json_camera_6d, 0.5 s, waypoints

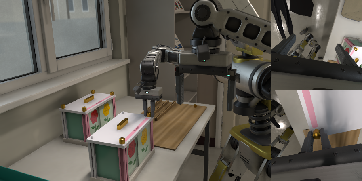R 60 103 1188, 4 96 28, -92 -8 39, 20. L 166 28 650, 5 96 28, -86 -10 50, 110. Base. Camera 626, -4 -96 -28
{"right": {"position": [0.060, 0.103, 1.188], "rotation": [-0.400, 0.269, -0.876, -0.916, -0.078, 0.395], "gripper": 0.020}, "left": {"position": [0.166, 0.028, 0.650], "rotation": [-0.506, 0.260, -0.823, -0.861, -0.102, 0.498], "gripper": 0.110}, "base": [0.000, 0.000, 0.000]}

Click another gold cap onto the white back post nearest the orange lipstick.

{"right": {"position": [0.060, 0.093, 1.185], "rotation": [-0.400, 0.270, -0.876, -0.916, -0.078, 0.394], "gripper": 0.037}, "left": {"position": [0.166, 0.028, 0.650], "rotation": [-0.506, 0.260, -0.823, -0.861, -0.102, 0.497], "gripper": 0.110}, "base": [0.000, 0.000, 0.000]}
